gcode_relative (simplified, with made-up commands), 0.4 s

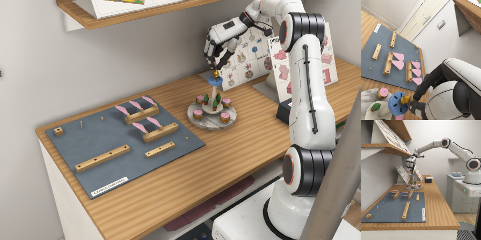R 696 -265 235, 16 4 -99, 41 91 10, 0, tips 30 57 176, 31 81 177, 9 62 106, -14 57 93, -31 55 85. Base. Camera -215 617 898, 63 -49 -60, -59 -80 4

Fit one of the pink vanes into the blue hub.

G91 G1 X0.8 Y-0.1 Z-5.0 A-1.7 B0.0 C-1.9 S0.0
